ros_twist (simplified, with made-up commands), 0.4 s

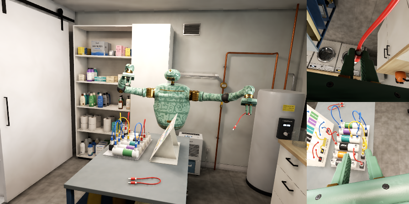R 434 -380 487, 73 13 -68, 24 -97 8, 28. L 515 653 322, 57 -5 -82, 10 100 0, 13. Base. Camera 2140 181 642, -97 -18 -17, -19 98 4

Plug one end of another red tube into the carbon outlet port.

right_twist: {linear: {x: 0.000, y: 0.000, z: 0.000}, angular: {x: 0.00, y: 0.00, z: 0.00}}
right_gripper: {position: 0.029}
left_twist: {linear: {x: 0.000, y: 0.000, z: 0.000}, angular: {x: 0.00, y: 0.00, z: 0.00}}
left_gripper: {position: 0.000}
cmd_vel: {linear: {x: 0.011, y: -0.273}, angular: {z: 0.004}}
